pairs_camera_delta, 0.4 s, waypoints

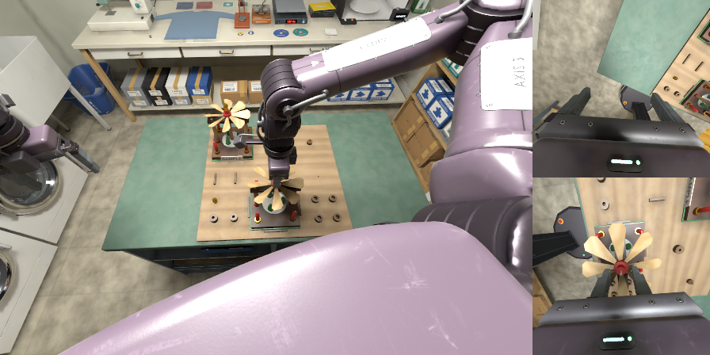R 27 -3 599, 0 52 85, -4 -85 52, 38. L -457 -4 482, 0 52 85, 92 -34 21, 110. Base. Head -23 59. Camera 733, 0 -52 -86

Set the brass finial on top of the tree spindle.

R: position x=-60 y=-10 z=-8 | L: position x=+0 y=+0 z=-1 | base forward=+0 left=+0 turn_left=+0.0 | head pan=+0.2 tilt=+0.0
